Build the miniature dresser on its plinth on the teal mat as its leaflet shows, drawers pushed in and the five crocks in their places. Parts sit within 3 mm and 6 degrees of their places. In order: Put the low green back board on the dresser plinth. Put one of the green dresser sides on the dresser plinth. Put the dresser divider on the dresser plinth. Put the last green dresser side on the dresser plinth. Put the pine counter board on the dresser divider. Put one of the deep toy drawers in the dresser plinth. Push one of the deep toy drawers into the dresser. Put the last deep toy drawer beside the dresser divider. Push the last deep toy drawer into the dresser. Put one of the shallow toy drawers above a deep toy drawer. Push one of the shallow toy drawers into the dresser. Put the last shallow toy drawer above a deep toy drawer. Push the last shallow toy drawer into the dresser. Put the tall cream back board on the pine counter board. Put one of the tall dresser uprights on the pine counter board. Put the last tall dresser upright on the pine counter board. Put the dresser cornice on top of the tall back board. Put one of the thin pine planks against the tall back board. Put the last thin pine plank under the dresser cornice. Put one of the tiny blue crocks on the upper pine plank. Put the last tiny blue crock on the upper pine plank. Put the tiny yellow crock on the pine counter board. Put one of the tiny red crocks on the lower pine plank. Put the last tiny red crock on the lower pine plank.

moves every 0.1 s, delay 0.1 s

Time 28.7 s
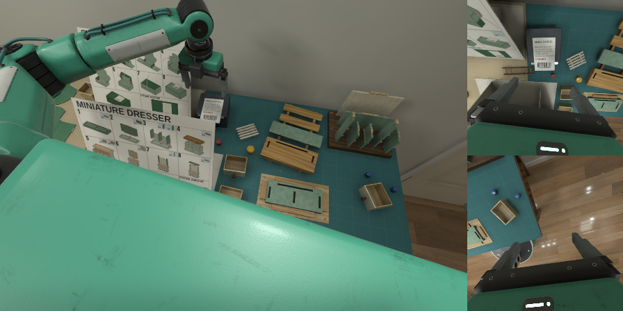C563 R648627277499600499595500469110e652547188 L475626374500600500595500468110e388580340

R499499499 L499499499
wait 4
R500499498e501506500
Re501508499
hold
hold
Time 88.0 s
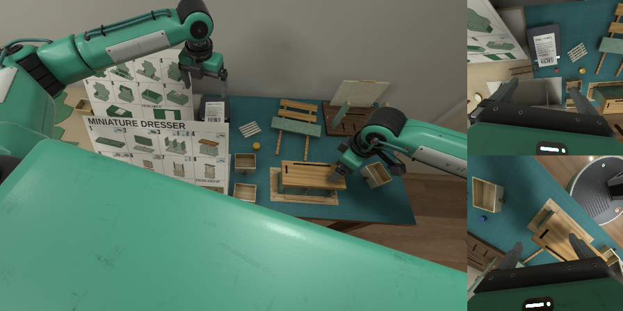C563 R582654319499600499421499439098e647575257 L475626373500600500595500468110e388580339

R529500503500540499500
R528501503500540499500
R528501503500540500500
R528501502500540500500
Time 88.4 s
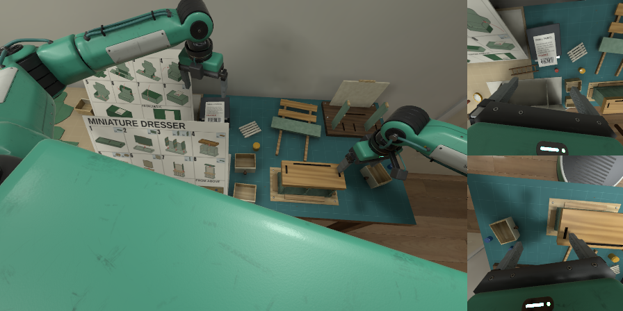C563 R595655321499600499400499496098e649576250 L475626373500600500595500468110e388580339

R527501502500540499500
R526501502500540499500e503498492
R525502502500540499500
R523502503501538499500
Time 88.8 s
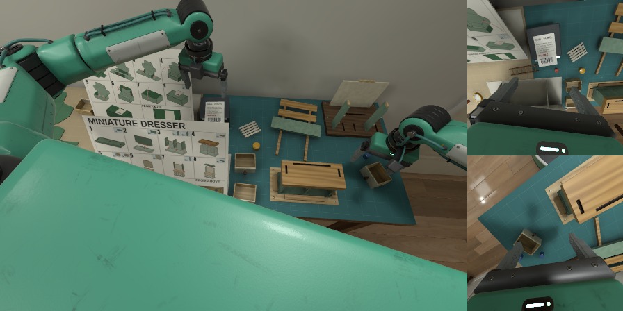C563 R607656323499600498416500555098e651575245 L475626374500600500595500468110e388580339

R520503502501535500500
R515502501500528500500
R512502501500519500500
R515506501500515499500
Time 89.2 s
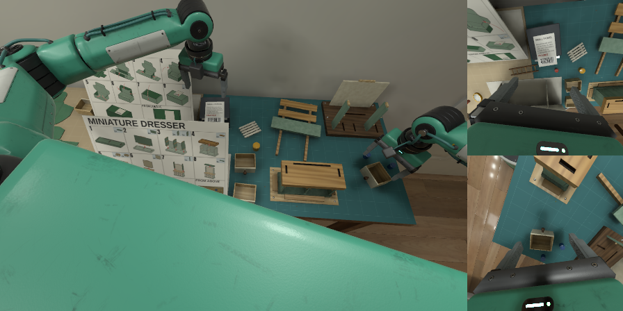C563 R614657324499600499447500585098e651576242 L474626374500600500595500468110e388580339

R521512501500516499500
R517518501500515500500
R509523500500512500500
R503525500500507500500
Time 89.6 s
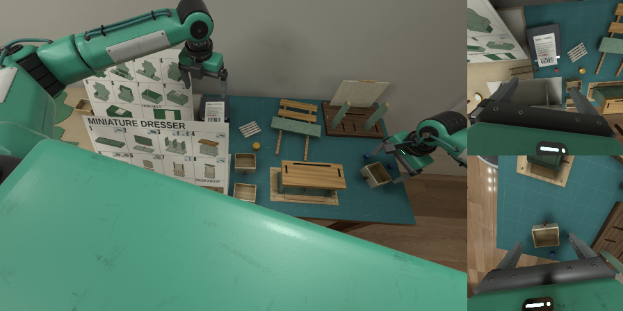C563 R621665324499600499467501594098e650579242 L474626374500600500595500468110e388580339

R501524500e496508507
R500515499
R499504499
hold
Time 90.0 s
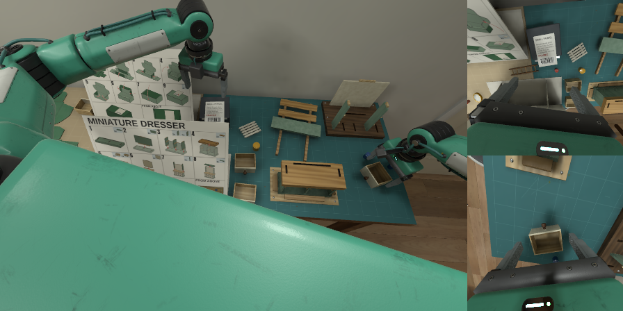C563 R621672324499600499469501595098e650581243 L475626373500600500595500468110e388580339

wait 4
R499499500
hold
hold
R499507499
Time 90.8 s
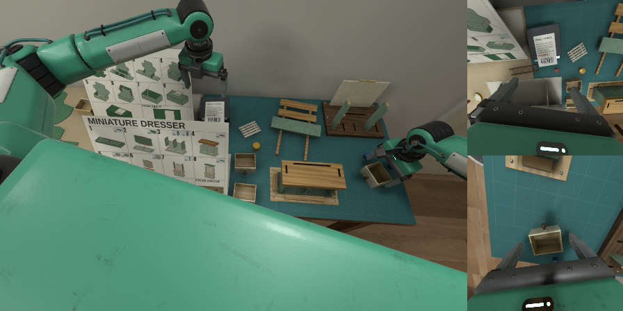C563 R621672325499600499469501595098e650581243 L475626374500600500595500468110e388580339

R499514499
R499517499501500499500
R499518499
R499517498
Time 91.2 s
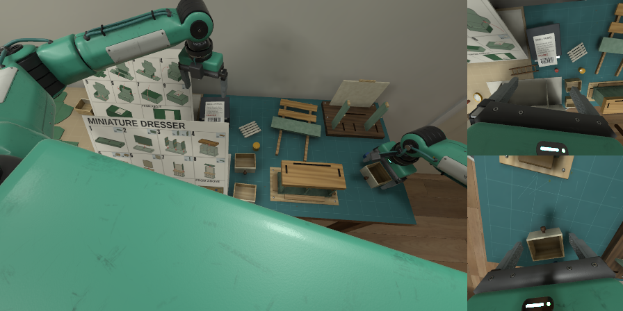C563 R621681324500600499469501595098e648585244 L475626373500600500595500468110e388580339

R499513499
R499507500
hold
hold
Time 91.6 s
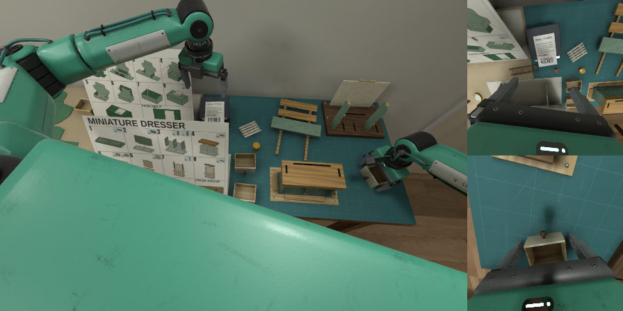C563 R621684324500600500469500595098e647587245 L475626373500600500595500468110e388580339

hold
R500499499500500500460
R500499499500500500460
R500499499500500500460
R499499499500500500460
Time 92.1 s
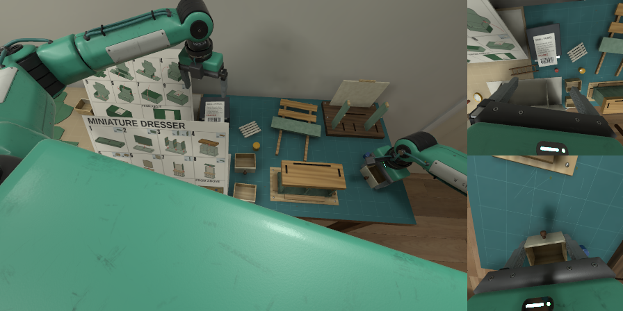C563 R621684324500600499469500595076e647587245 L475626373500600500595500468110e388580339

R499499499500500500490
R499498499500500500490
R500494500500500500490
R500487500
R499477499
